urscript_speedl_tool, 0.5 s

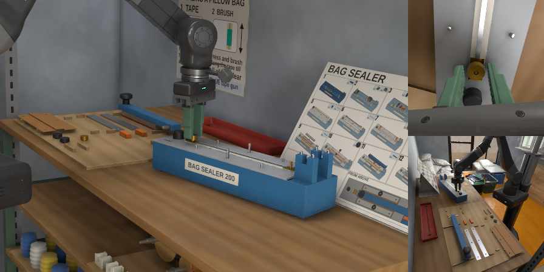R -11 362 1519, 0 100 0, -54 0 -84, 28. Base. Camera 461, 1 24 97, 100 -4 0

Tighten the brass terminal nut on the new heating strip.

speedl(in_tool([0.001, 0.000, 0.001, -0.01, 0.00, -0.87]), a=5)
rq_move(254)
set_base([0.000, 0.000, 0.000])
